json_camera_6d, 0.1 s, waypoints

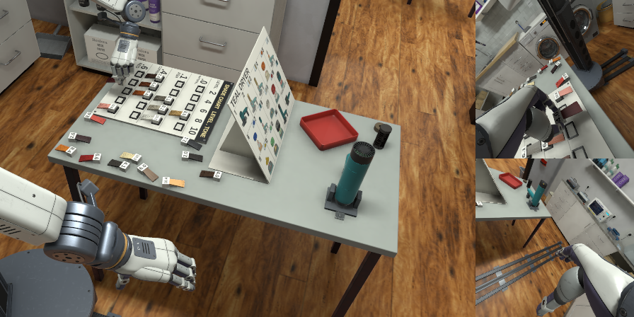R -149 213 803, -9 68 72, 96 -14 25, 96, tips 15 -12 123, 21 106 124, 4 106 125, -13 107 122, -28 104 102. L -394 -272 1521, -9 69 72, 21 -69 69, 12, tips 15 -28 124, 16 -65 125, 6 -45 62, -10 -42 56, -21 -40 51. Base. Camera 1827, 9 -69 -72
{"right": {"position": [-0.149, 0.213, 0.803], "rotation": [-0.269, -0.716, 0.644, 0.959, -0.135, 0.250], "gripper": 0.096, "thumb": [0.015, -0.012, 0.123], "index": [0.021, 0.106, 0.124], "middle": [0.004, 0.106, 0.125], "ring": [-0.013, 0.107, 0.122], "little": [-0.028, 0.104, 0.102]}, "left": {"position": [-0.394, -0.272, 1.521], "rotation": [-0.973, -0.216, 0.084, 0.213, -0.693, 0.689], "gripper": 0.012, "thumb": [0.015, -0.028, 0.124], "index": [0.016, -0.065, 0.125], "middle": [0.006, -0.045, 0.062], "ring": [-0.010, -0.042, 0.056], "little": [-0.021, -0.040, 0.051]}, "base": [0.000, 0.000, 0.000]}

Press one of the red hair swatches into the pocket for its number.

{"right": {"position": [-0.149, 0.213, 0.804], "rotation": [-0.269, -0.716, 0.644, 0.959, -0.135, 0.250], "gripper": 0.096, "thumb": [0.015, -0.012, 0.123], "index": [0.021, 0.106, 0.124], "middle": [0.004, 0.106, 0.125], "ring": [-0.013, 0.107, 0.122], "little": [-0.028, 0.104, 0.102]}, "left": {"position": [-0.381, -0.297, 1.558], "rotation": [-0.977, -0.202, 0.069, 0.193, -0.703, 0.684], "gripper": 0.000, "thumb": [0.016, -0.041, 0.120], "index": [0.017, -0.052, 0.121], "middle": [0.006, -0.045, 0.062], "ring": [-0.010, -0.044, 0.055], "little": [-0.021, -0.041, 0.050]}, "base": [0.000, 0.000, 0.000]}
